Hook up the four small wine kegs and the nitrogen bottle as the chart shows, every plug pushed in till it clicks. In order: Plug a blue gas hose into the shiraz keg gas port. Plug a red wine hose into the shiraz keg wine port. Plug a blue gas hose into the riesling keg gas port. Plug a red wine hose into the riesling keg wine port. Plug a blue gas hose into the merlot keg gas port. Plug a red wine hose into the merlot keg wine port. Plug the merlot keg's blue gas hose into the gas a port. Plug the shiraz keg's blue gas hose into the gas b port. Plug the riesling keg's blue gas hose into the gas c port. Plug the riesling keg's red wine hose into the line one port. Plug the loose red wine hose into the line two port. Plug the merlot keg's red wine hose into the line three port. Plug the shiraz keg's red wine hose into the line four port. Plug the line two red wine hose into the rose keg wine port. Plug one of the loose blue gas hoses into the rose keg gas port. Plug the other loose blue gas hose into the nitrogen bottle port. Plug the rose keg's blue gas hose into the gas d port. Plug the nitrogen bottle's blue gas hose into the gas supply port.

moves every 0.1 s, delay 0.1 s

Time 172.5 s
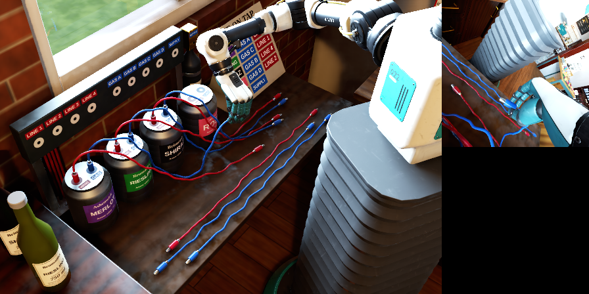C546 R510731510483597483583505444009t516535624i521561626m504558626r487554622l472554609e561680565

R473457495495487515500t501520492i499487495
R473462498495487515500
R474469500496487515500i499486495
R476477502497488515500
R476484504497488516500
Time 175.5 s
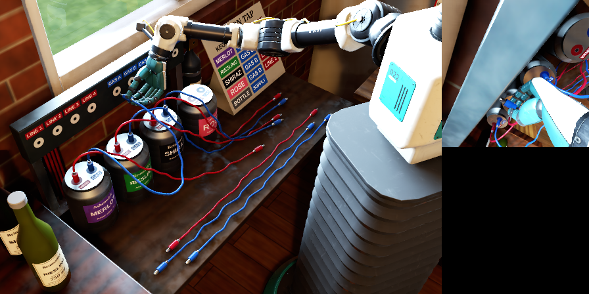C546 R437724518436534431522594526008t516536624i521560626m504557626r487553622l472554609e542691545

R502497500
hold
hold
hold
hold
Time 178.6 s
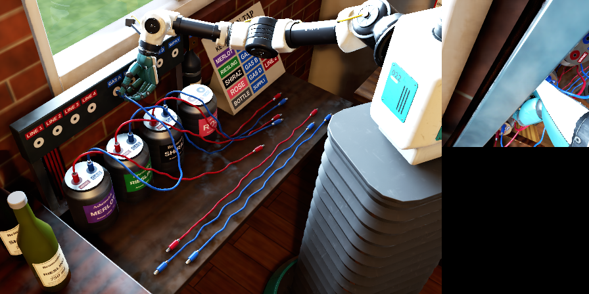C546 R431724522438543434532590528007t513536624i528558626m502558626r487554623l472553609e531686537

hold
hold
Rt507540479m503486493l500499500
hold
R498497501t506536482i491480491m502488494r501495497l500501500
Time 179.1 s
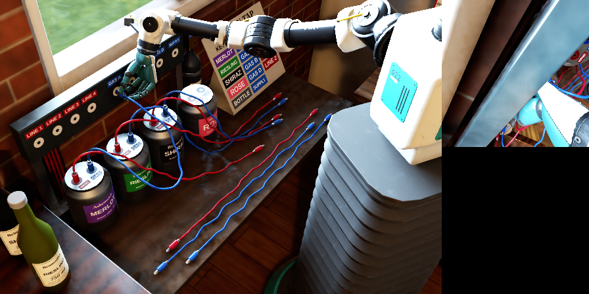C546 R431724523438543434532590528008t514536624i529558626m505558626r487554623l472552609e531685537

R501498499500500501500t503519492i492490495m500496497r501502499l499507500
R504498498500499500500t501498499i496502498m499506499r500511500l500513500
R506498499t501491500i500507499m500509499r501509499l500514500
R509495502t501490501i499508500m500510500r500510499l500508500
R514491507t500491500m500505500l501506500
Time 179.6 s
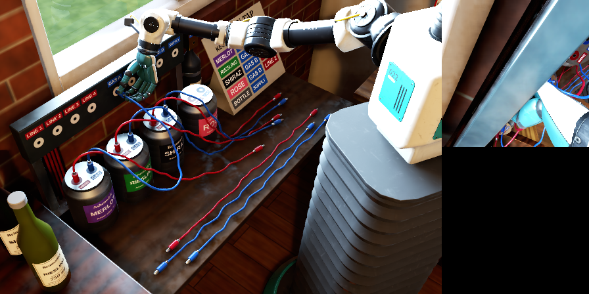C546 R432724523438542434532590528023t515528624i521566625m504566625r488564621l472567609e533686539

R521487512500500500500t500497500i500502500
R527485515
R532486518500502497500t500502500
R535490522501506491500
R538496527501509485500
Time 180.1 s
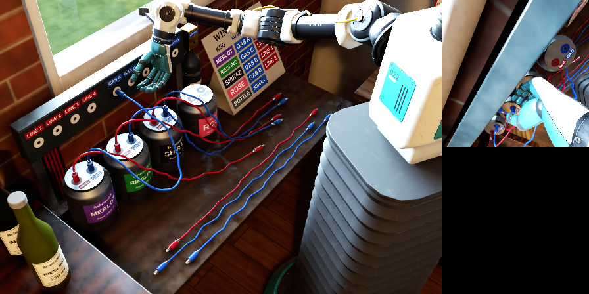C546 R445719532438546437538588527027t515526624i521568625m504568625r487568621l473570609e544684552

R539502529502510483500
R538508530502511483500
R537511530503511484500
R537513530503511484500
R536514528503510484500
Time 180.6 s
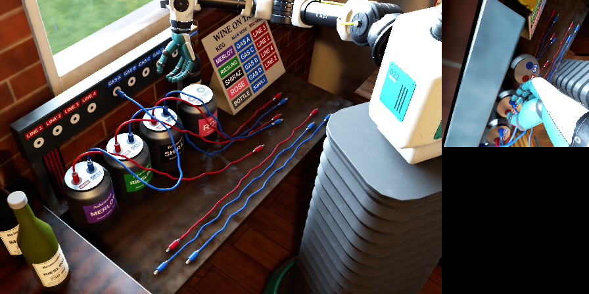C546 R464724547443565450565573521026t515526624i521568625m504568625r487568621l473570609e553675563

R536516528503511483500
R537517527504511483500
R538519527504511483500
R538520526504510484500
R540522524504511484500
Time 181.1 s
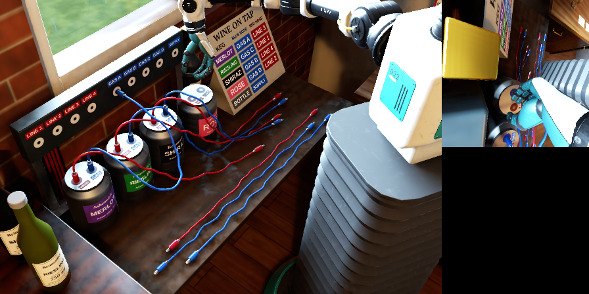C546 R482734562456583464586550510026t515526624i521568625m504568625r487568621l473570609e558670567

R541523522505511484500
R542525521505511484500
R543527519505511485500
R545529516505511486500
R546527514505511487500
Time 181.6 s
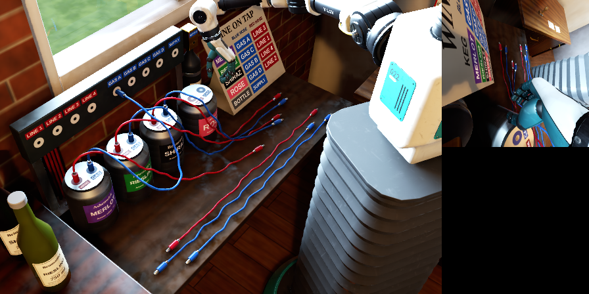C546 R503749573474594478597526495026t515526624i521568625m504568625r487568621l473570609e562669569

R547526513505511487500
R548524513506511488500
R549523512506511489500
R550521512506512489500
R551519512506513490500
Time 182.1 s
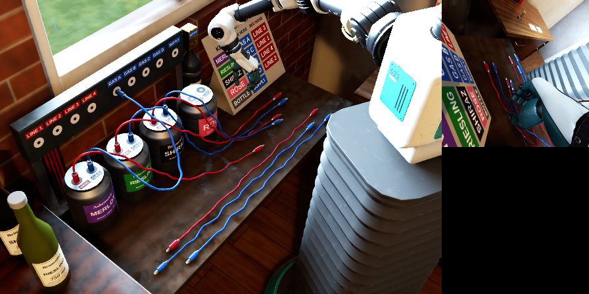C546 R528763581491599491597507477026t515526624i521568625m504568625r487568621l473570609e568669572

R551517512506513490500
R551516512507514491500
R551517510508515493500
R544515508508514495500
R531512504506512497500
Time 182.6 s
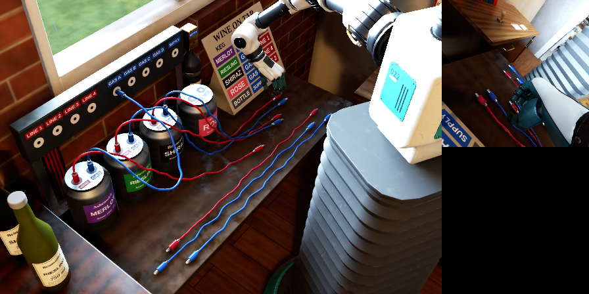C546 R553773588504600504589499454026t515526624i521568625m504568625r487568621l473570609e576669574

R517508501504508499500
hold
R502498498
R500497498501500500500
hold
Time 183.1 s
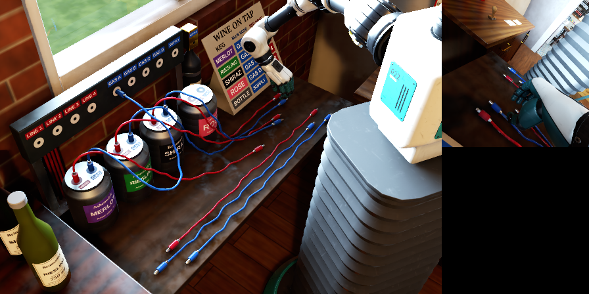C546 R557775589505600507585500448026t515526624i521568625m504568625r487568621l473570609e578670574

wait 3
R500496498
hold
hold
R500497498
hold
hold
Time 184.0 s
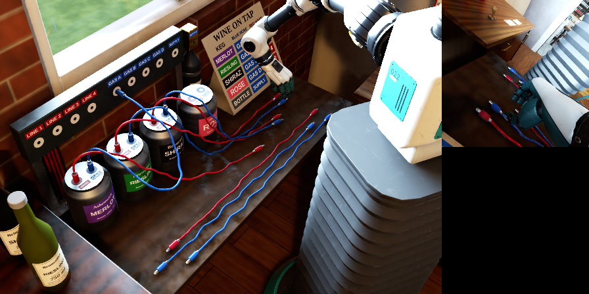C546 R557775589505600508585500448026t515526624i521568625m504568625r487568621l473570609e578670574

R505511503500502500500
R509525507500505500500
R511530505500506500500
R508524503500505500500
R504517501
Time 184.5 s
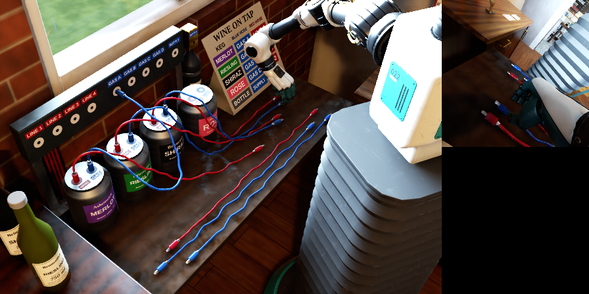C546 R560786592505600507582500442026t515526624i521568625m504568625r487568621l473570609e582685569

R502512499
R500507498
R501504498
R501502498
R501501498
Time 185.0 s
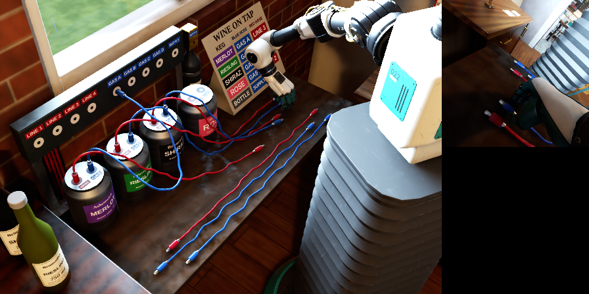C546 R561791591506600507581499441026t515526624i521568625m504568625r487568621l473570609e581691566

hold
R500500498
R500501498
R500503498
hold
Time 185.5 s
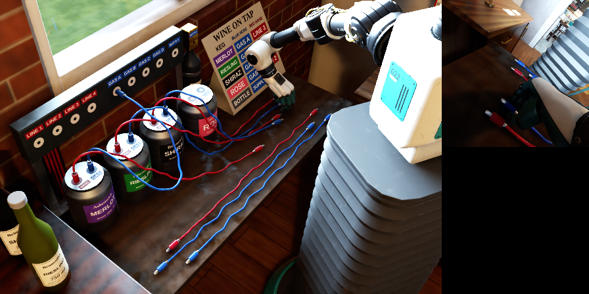C546 R561792591506600507581499441026t515526624i521568625m504568624r487568621l473570609e580693565

hold
Rt500504500i500499500
Rt501510498i500496499m500499500
Rt501515496i500493499m500497500
Rt501511497i500495499m500498500
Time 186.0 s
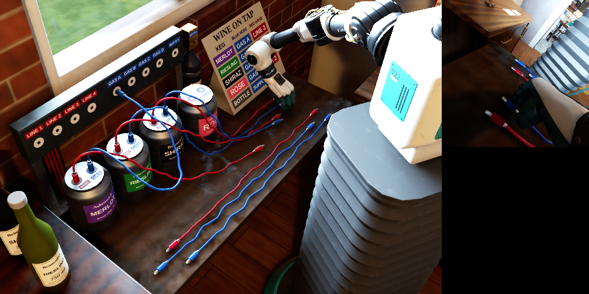C546 R561792591506600507581499442017t516534623i521564625m504567624r487568621l473570609e580693564

R500498499t500499500i499500500m500500501r500501500l500501500
Rt500491502i500503500m500502501l500502500
Rt500489502i500504500m500503501r500502500
R500498498t500491502i500504501m500503501
hold
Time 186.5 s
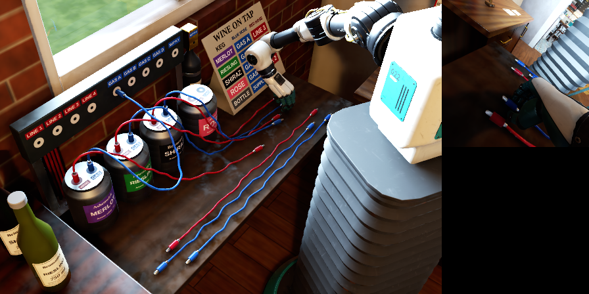C546 R561792591506600507581499442028t515526624i521569625m504568624r487570621l473571609e580693565

Rt500498500m500503501
Rm500503502
Rt500506500i500494500m500497501r500496500l500495500
R500499498t500505500
R500500498t500505500i500493499m500496500r500496500l500495500
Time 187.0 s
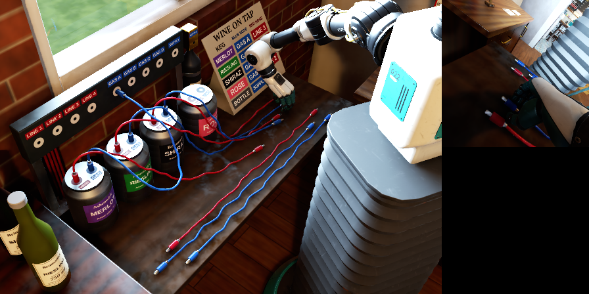C546 R561792591506600507581499442021t515529624i521564626m504566625r487567621l473567609e580693565

R500501499t500504500i500493500m500495500r500496500l500495500
Rt500504500r500496500l500495500
Rt500504500i500495500m500496501r500496500l500494500
Rt500499500i500500499m500496501r500496500l500494500
Rm500496500r500496500l500494500
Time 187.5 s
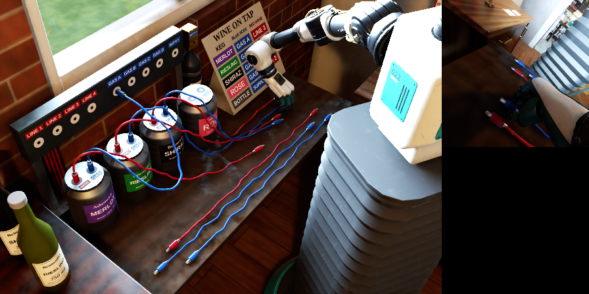C546 R561792591506600507581499442015t515531625i521560626m504561625r487561621l472559609e580693564

R499498499m500495500r500496500l500494500
R499494499r500496500l500495500
R499485499m500496500r500496500
R500475498t500503499m500500499r500497500l500502500
R501466499t500510497i500497499m500499499
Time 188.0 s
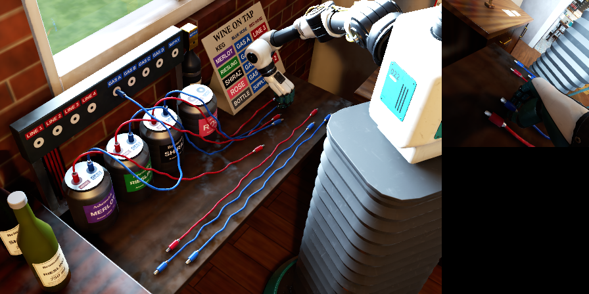C546 R561788592505600507581500442014t515530625i521561625m504557625r487555621l472553610e582687568

R501463498t501515496i500494498m500498499
R500470498t502519494i500491497m500494498
R499483497t502520493i499489496m500492497
R500494498t502521492i499487495m501492496
Rt502521492
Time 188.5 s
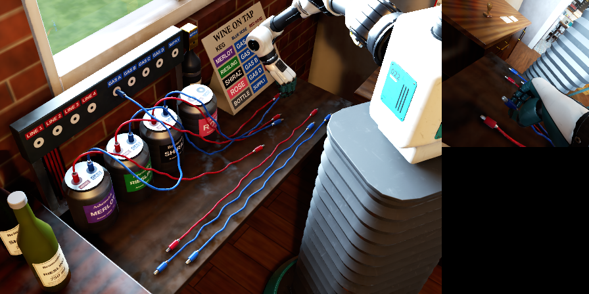C546 R561777591506600507581500442009t515535624i521560625m504557625r487555621l472556610e581673574

Rt503523491i499485495m501491496r500499500l500499500
hold
R500502498t503524491
R500515499t503524490i499485494
R501527499
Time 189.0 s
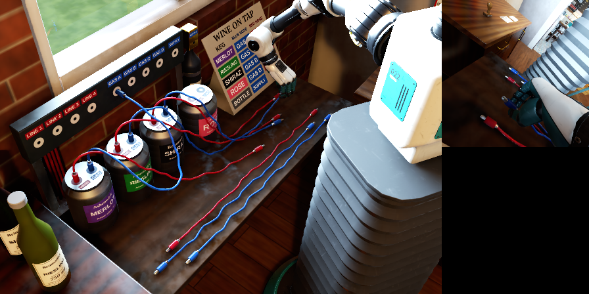C546 R561780592505600507581500442009t515535624i520560625m504557625r487554621l472555610e582678572

R501528497
R500523497
R500514498
R500509498
R500503498
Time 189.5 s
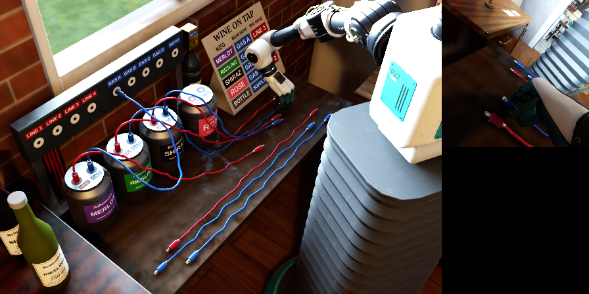C546 R561791591506600507581499441009t515535624i520560625m504557625r487554621l472555610e581692565

hold
Rt503526489r500499500l500499500
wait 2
Rr500499500
Rt502522491i500486495m500493497r500501500l500502500
Rt501510497i501494498m500499499r500506500l500506500
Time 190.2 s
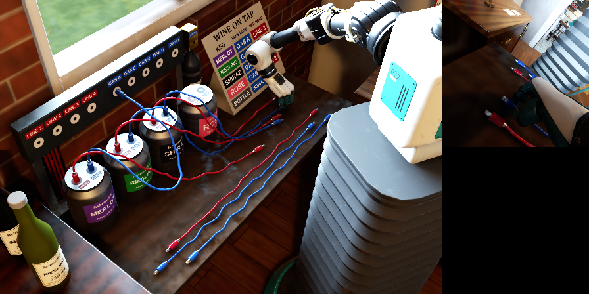C546 R561792591506600507581500442009t515535624i520561625m504557625r487553622l472554610e581692565

Rt500497500i501502500m500506500r500511500l500511500
Rt500493501i500504500m500508500r500511500l500508500
Rt500492501i500504500m501507500l501507500
Rl501504500
Rt500498500i500501500m500501500
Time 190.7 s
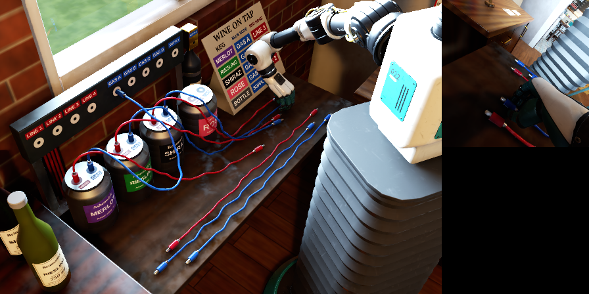C546 R561792591505600507581500442022t515529625i521565626m504566625r487565621l473566610e581692565

Rm500499500
R500493499t500501500
R500486499
R500476499
R501467499
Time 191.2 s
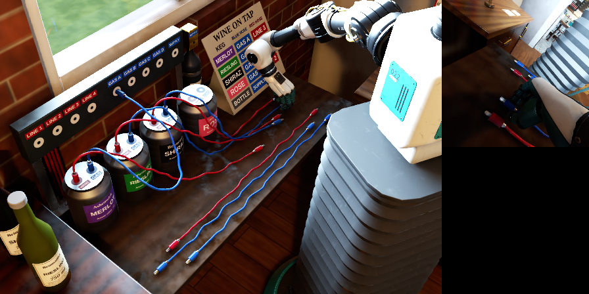C546 R561789591505600507581500441022t515528625i521566626m504565625r487566621l473567610e582687568

R497463494
R492465487
R491475485
R495487490499500500500
hold
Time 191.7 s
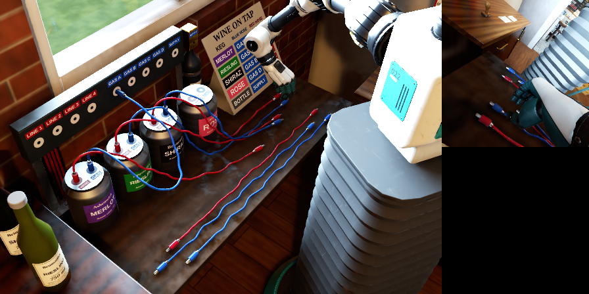C546 R559775588506600507581500442022t515528625i521566626m504565625r487566621l473567610e578669574

hold
R502497499
hold
R501499500500499500500
R504511504501498500500
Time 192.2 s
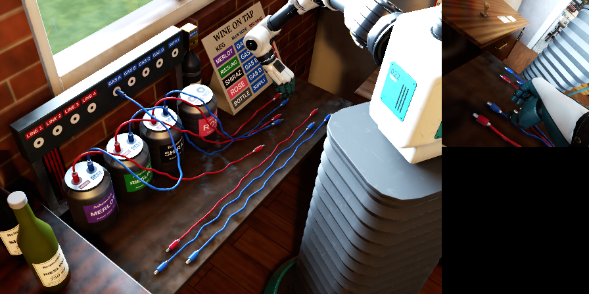C546 R559775588505600507581499442022t515528625i521566626m504565625r487566621l473567610e579669574

R508524508501497500500
R510529507501497500500
R508525505501497500500
R505520502
R502516500
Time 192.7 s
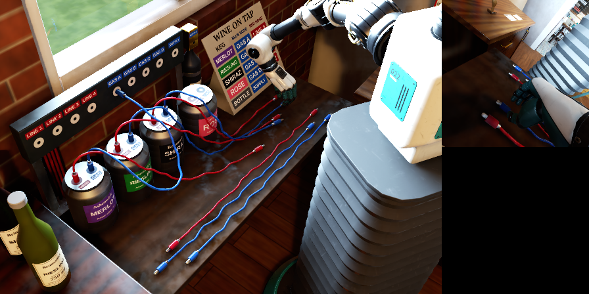C546 R562788592505600507584500446022t515528625i521566626m504565625r487566621l473567610e583687569

R500512499
R499508498
R500504498
hold
hold
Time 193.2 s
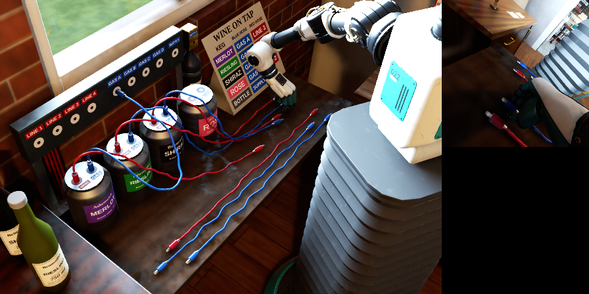C546 R562792591505600508584500446022t515528625i521566626m504564625r487566621l473567610e582692566

Rm500501501
hold
Rt500505500i500495500m500497501r500495500l500495500
R500500499
Rt500506500i500494500m500496501r500495500l500494500
R499501499t500501500i500498500m500496501r500495500l500494500
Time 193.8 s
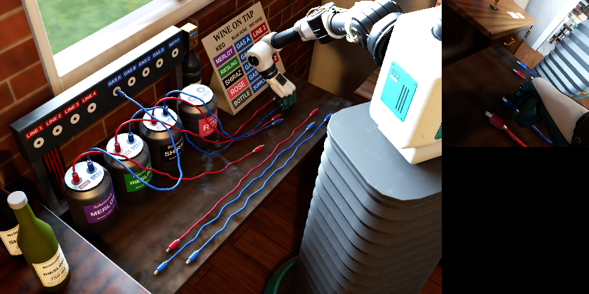C546 R563792591505600507584500446016t515532625i521562626m504563625r487561621l473563610e582692565

Ri500499499m500496500r500495500l500494500
Rm500495500r500495500l500494500
Rr500495500l500495500
Rt500503499m500501500r500499500l500501499
Rt500508498i499496499m500501500
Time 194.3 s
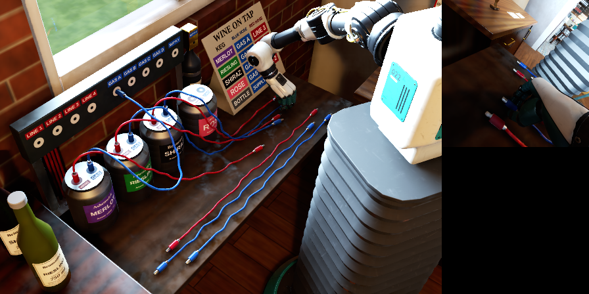C546 R563792591505600507584499446014t515532625i521562625m504559625r487554622l473554610e582692565

R499500499t501513496i499494498m500499499l500503500
R499496499t502520493i499489497m500495499
R500491499t503526489i500485495m500493498
R500481499m500492497
R500472499i499484494m500491496
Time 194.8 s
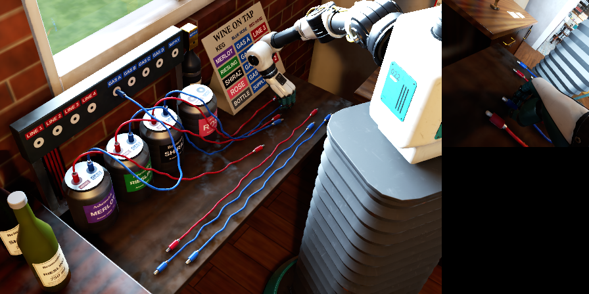C546 R562790592505600508584500446010t515536623i522562626m504561625r487555622l473557609e583688568

R500465499t503523491i498486495m500493497
R500463498t502518494i499489497m500494498
R500473497t502520493i499487496
Rt503523491i499485495m501492497r500499500l500499500
R500496498
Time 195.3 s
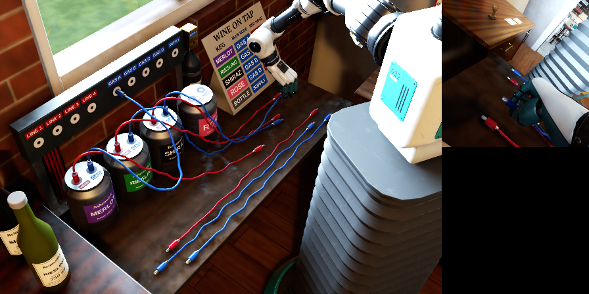C546 R562777592505600508584500446010t515536624i521562626m504561626r487555622l473557609e580671574

Rt502518493i500487496m501493497
Rl500499500
hold
hold
hold
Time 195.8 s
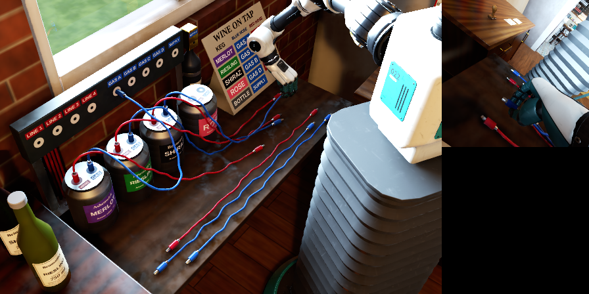C546 R562777592505600508584500446010t515536624i521562626m504561626r487555622l472556609e581671574

hold
hold
hold
hold
R493490498498496498500
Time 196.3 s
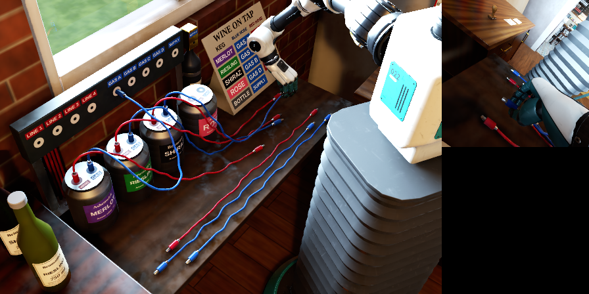C546 R562777592505600508584500446010t515536624i521562626m504561626r487555622l472556609e581671574

R483482498495493496500
R469473495493490496500
R460468492493488497500
R455466490493487499500t503521492i499486495m500492497
R454467488494488501500t503520492i499487495
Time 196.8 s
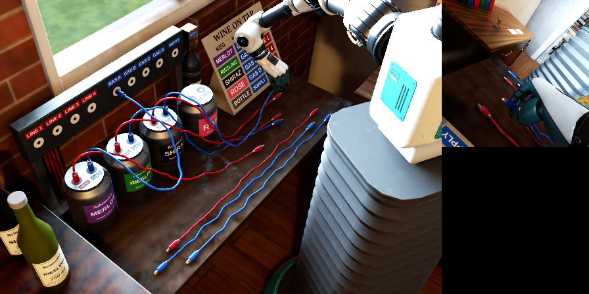C546 R549767590509600499591491459010t515536624i521562626m504561626r487555622l472556609e573672572

R455469486495489503500
R455468485496489505500t502519493i499488496m500493497
R456469485496489506500
R455469484496489508500
R455471483496489510500
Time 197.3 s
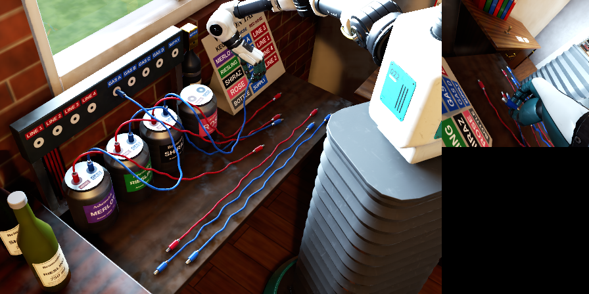C546 R523751582502600491598497481010t515536624i521562626m504561626r487555622l472556609e564672569

R456471483496489512500
R456472482496488514500
R458472482496488514500
R460473480496488515500
R462473479496489515500
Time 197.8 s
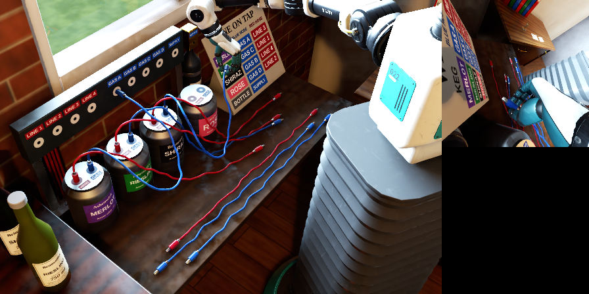C546 R502739575484597483599516499010t515536624i521562626m504561626r487555622l472556609e558670567

R464474477496489516500
R467475477495488516500
R469478477496488515500
R470479475496488515500
R472484473496487515500
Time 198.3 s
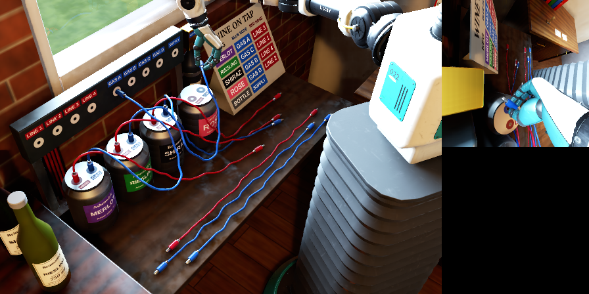C546 R484727563464589471590541516010t515536624i521562626m504561626r487555622l472556609e555669566

R474488471496487514500
R474493468497486514500
R473495465497486514500
R473497464498485513500
R472498463498485513500
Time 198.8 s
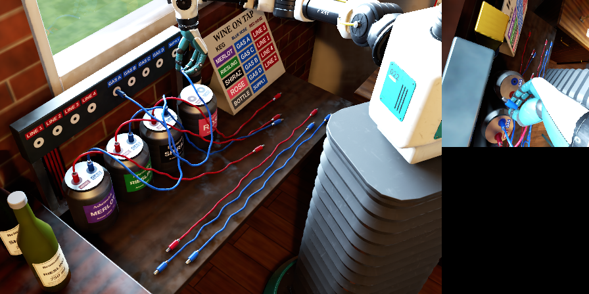C546 R468723546452575455569564534010t515536624i521562626m504561626r487555622l472556609e551676562

R470499463499485513500
R469500465501485513500
R468500471503486512500
R468500477503486512500t503521492i499486495m500492497
R473499486503489510500t503524490i499485494
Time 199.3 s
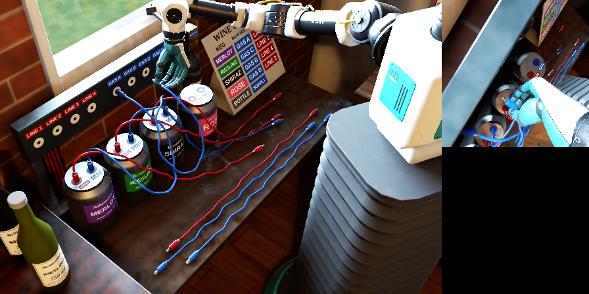C546 R454723531451567444546574549010t515536624i521562626m504561626r487555622l472556609e542685550

R480499495503492508500t504526489i499483494m501491496
R490499500503496505500
Rt503519493i500487496m501493497
R501498500i500488496
Rt502519493
